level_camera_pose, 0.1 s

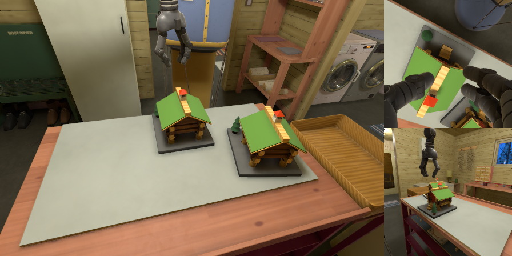R -53 307 762, 9 100 0, 78 -7 62, 42, tips 0 -33 176, 15 32 178, -15 32 178. Base. Camera 617, 3 65 76, 100 -5 0
R487577441509600500578493562042t500500500i500500500m500500500 B500500500

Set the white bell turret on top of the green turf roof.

R484577449508600501578493562042t500501500i500499500m500500499
